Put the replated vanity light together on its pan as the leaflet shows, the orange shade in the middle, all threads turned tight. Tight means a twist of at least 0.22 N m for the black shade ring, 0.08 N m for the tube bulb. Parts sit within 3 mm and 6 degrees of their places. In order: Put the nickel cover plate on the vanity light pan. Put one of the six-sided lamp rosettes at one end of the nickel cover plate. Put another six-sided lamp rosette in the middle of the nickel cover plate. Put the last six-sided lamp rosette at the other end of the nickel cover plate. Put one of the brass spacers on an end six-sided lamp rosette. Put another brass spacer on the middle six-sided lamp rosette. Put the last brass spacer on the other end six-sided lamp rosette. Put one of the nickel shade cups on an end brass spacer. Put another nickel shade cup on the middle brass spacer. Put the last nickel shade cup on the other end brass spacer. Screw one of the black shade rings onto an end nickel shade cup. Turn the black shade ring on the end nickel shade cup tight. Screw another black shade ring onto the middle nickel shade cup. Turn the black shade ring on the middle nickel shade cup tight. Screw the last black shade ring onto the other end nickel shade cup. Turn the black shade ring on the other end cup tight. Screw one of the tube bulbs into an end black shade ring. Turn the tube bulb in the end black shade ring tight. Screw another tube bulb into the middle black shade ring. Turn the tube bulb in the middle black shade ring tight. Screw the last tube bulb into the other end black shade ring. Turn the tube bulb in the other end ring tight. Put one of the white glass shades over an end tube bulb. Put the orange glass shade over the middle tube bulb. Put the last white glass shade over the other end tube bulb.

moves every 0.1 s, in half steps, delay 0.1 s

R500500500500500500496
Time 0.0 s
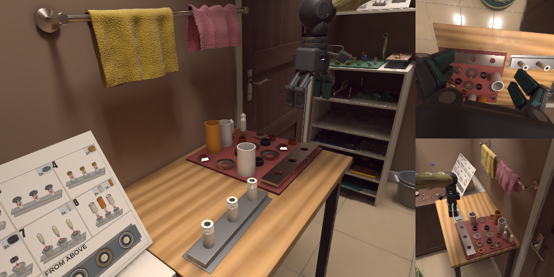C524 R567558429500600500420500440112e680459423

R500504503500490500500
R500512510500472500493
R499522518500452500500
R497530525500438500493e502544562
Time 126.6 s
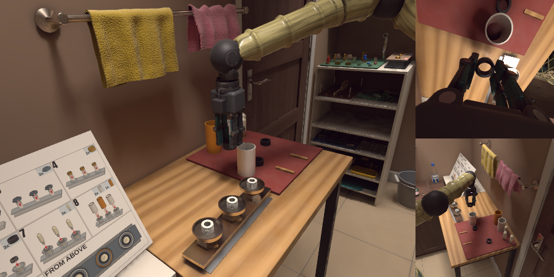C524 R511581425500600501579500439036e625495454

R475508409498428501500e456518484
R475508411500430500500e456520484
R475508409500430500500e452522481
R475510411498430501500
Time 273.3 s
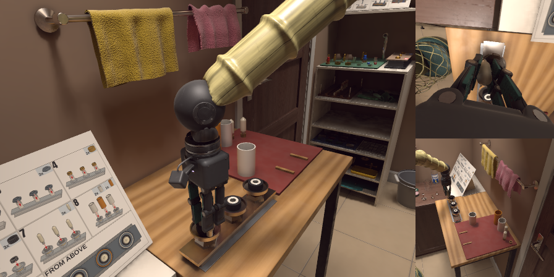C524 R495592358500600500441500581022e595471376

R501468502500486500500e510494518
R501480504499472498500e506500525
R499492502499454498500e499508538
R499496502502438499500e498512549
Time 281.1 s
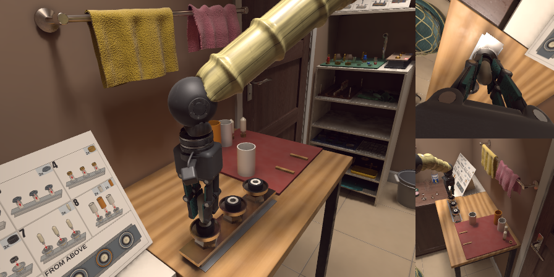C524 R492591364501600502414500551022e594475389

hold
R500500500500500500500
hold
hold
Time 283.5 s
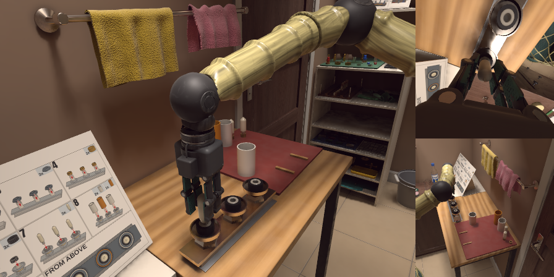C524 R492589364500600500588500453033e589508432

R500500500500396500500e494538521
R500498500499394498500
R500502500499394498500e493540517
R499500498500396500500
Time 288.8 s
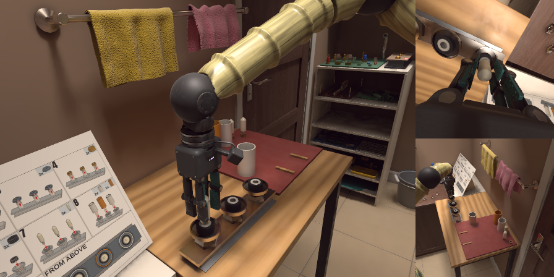C524 R492589364500600500450500413033e592490417

R499500498499390498500e490548543
R499500498499392498500
R500502500500392500500e492546536
R501502498500394500500
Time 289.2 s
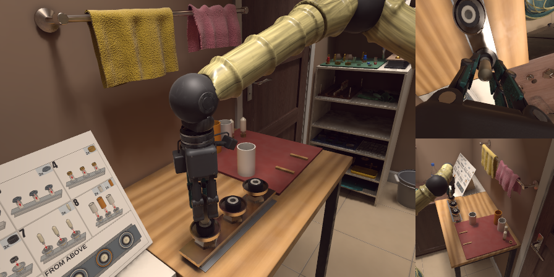C524 R492589364500600500532500405033e590500426

R500502500499396498500e492544528
R500500500499396498500e492544528
R500500500500394500500
R500500500500394500500e494538521
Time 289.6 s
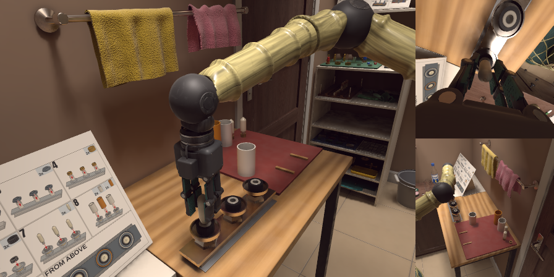C524 R492589364500600500590500457033e589510433

R499500498500394500500
R500502500500394500500e493538517
R502500499500396500500
R499500498500398500500e493534512
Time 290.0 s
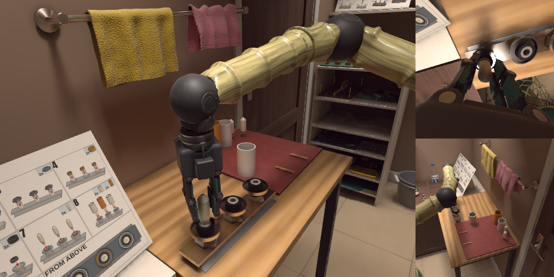C524 R492589364500600500593500537033e587518437

R499500498500400500500e493534512
R500502500499400498500e493534511
R501500502502400499500
R499500498500402500500e494528508
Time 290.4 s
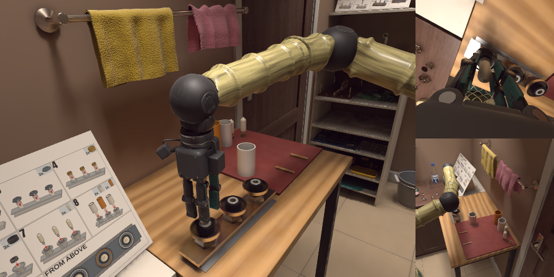C524 R492589364500600500541500591033e586525439

R499500498500422500480
R500502500500462500500
hold
R500498500500500500500
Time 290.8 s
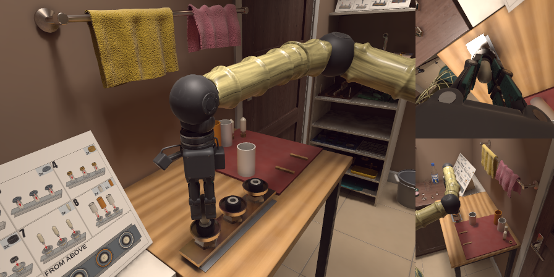C524 R492590364500600500497500600022e585529441

hold
hold
R502498499500542500500e501492498
R502498499500582500500
R502498499500596500500e503474491
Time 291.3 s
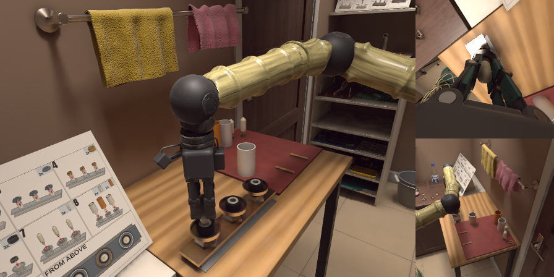C524 R492590364500600500510500600022e585528441

R501498498500600500500
R501498498500602500500e505472490
R501498498500602500500
R501498498500602500500e504468486
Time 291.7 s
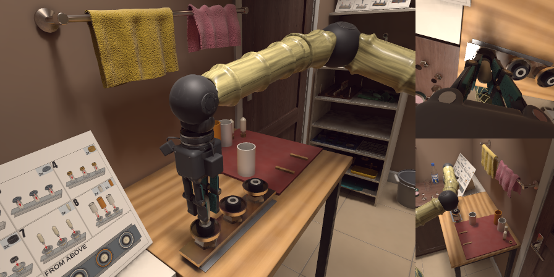C524 R492590364500600500575500566022e587522438

R499498498502604501500e504468484
R499498498502604501500
R499498498500604500500e507464481
R499496498501606502500e507466483
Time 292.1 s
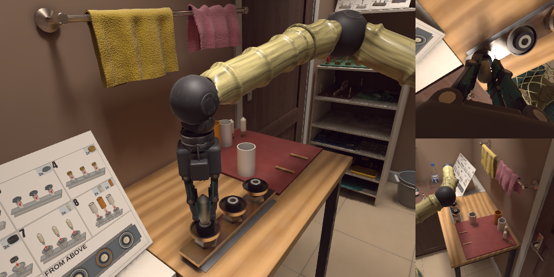C524 R492590364500600500600500492022e588514435

R499496498501606502500
R499496498501606502500e507458475
R499496498501606502500
R499496498501606502500e507456469
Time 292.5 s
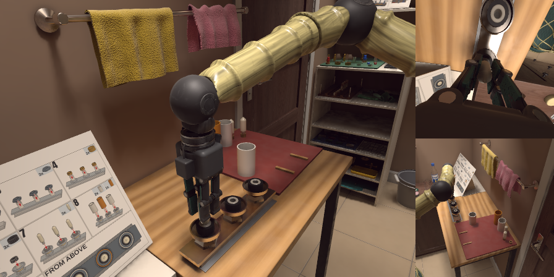C524 R493590364500600500563500422022e589506431

R498496499500608500500
R498496499500608500500e507454460
R499496498502610501500e508454458
R500496500502612501500
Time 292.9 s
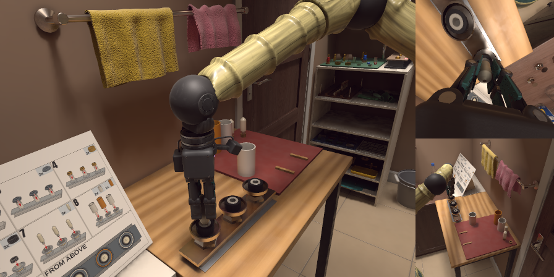C524 R492590364500600499486500401022e591497423

R500494500500612500500e510452449
R500494500500614500500e509452445
R502494499502616501500e509452439
R502494499502614501500
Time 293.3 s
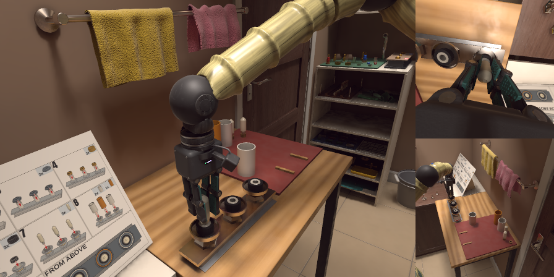C524 R492590364500600499415500447022e593487412

R502494499502612499500
R502494499502604499500e507462431
R502494499502580499500
R502492499502540499500
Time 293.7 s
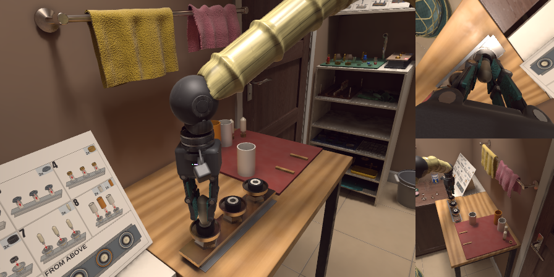C524 R492591364500600500404500528022e594478398

hold
R501492502
hold
R502498499500500500500
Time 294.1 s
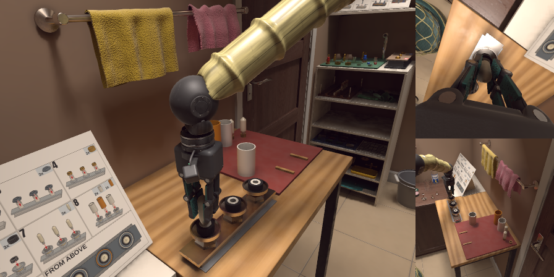C524 R492591364500600500411500545022e594476394

hold
hold
hold
R502496499500458500511
R500494500500416500500e498524555
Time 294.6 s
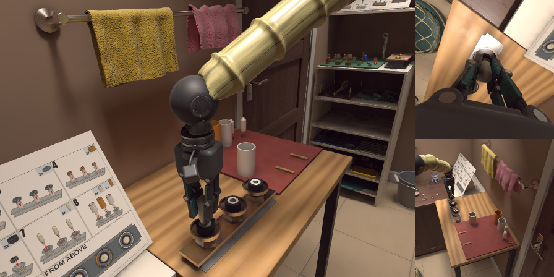C524 R492591364500600500409500541022e594476394

R500496500500398500500e496536570
R500502500500388500500
R500502500499384498500e491546567
R500500500499384498500e490548566
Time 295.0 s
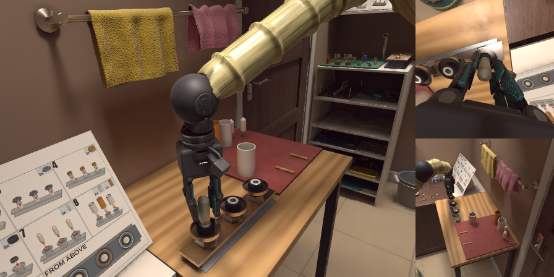C524 R492590364500600500407500462033e594483407

R500502500500388500500e490548557
R500502500500390500500
R499500498500390500500e490548545
R500500500500390500500
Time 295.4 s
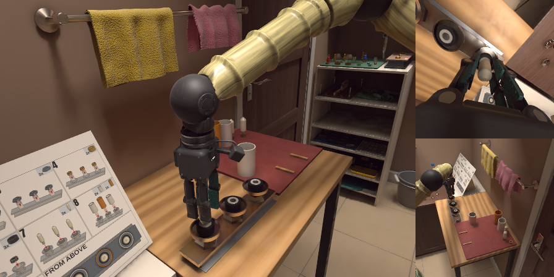C524 R492590364500600500469500405033e592493420

R500502500499390498500e491548538
R500500500499392498500
R499502498500394500500e492544530
R499500498500396500500
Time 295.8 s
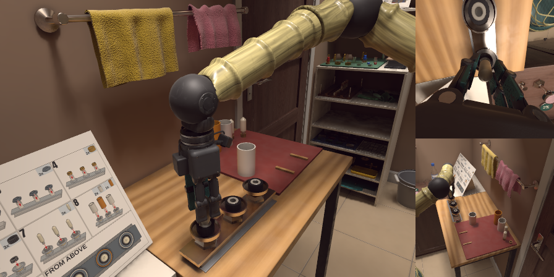C524 R492590364500600500550500413033e590503428

R500502500500396500500e493542525
R500500500500394500500
R500502500500394500500e492540521
R500500500500394500500e491540519
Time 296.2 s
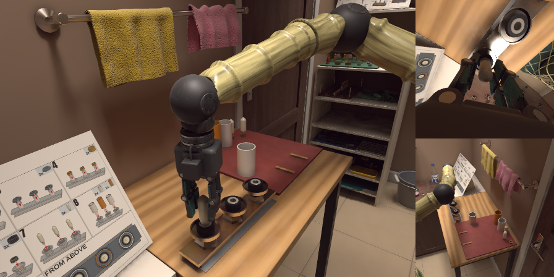C524 R492590364500600500597500476033e588512434

R500502500500394500500e493538517
R502500499500396500500e494534514
R501500498500400500500e493532511
R499500498502398499500e492530509
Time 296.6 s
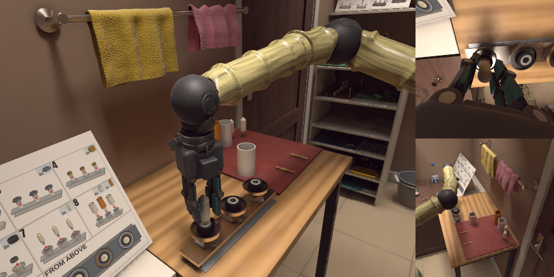C524 R492590364500600500585500553033e587520438

R500500500500398500500
R500500500499400498500e494528508
R500500500499402498500
R500502500500424500479e495522506
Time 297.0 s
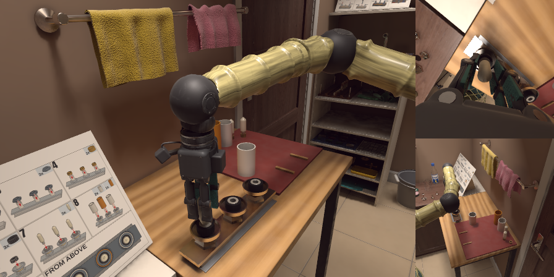C524 R492590364500600500523500597033e586527440

R499500498500462500500
R500500500
hold
hold
hold
